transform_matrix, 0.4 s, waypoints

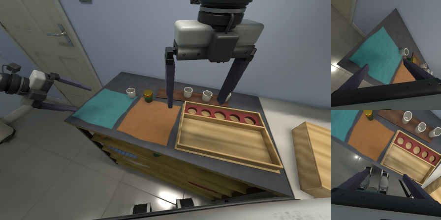R 356 -109 270, 0 0 -100, 0 -100 0, 128. L 578 360 116, 42 -49 -76, 32 -71 63, 128. Base. Camera 149 -7 471, 67 -6 -74, -10 -100 0
right matrix: 1.000 0.000 0.001 0.356 0.000 -1.000 -0.001 -0.109 0.001 0.001 -1.000 0.270; gripper: 0.128
left matrix: 0.848 0.318 0.425 0.578 0.510 -0.707 -0.489 0.360 0.144 0.632 -0.762 0.116; gripper: 0.128
base: 0.000 0.000 0.000

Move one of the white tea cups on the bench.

right matrix: 1.000 0.000 0.000 0.356 0.000 -1.000 0.000 -0.109 0.000 0.000 -1.000 0.270
left matrix: 0.920 -0.010 0.391 0.640 0.170 -0.891 -0.422 0.261 0.353 0.455 -0.818 0.109
